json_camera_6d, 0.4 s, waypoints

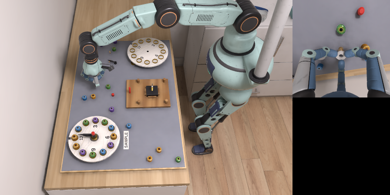R -248 -79 1401, -1 59 80, -66 60 -45, 21, tips 0 -19 132, 16 8 132, -17 10 132. Base. Camera 1126, 0 -59 -81
{"arm": {"position": [-0.248, -0.079, 1.401], "rotation": [0.749, 0.537, -0.389, -0.663, 0.598, -0.450], "gripper": 0.021, "thumb": [0.000, -0.019, 0.132], "index": [0.016, 0.008, 0.132], "middle": [-0.017, 0.010, 0.132]}, "base": [0.000, 0.000, 0.000]}

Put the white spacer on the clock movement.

{"arm": {"position": [-0.203, -0.106, 1.352], "rotation": [0.749, 0.536, -0.390, -0.663, 0.599, -0.449], "gripper": 0.006, "thumb": [0.000, -0.014, 0.130], "index": [0.010, 0.006, 0.129], "middle": [-0.011, 0.005, 0.129]}, "base": [0.000, 0.000, 0.000]}
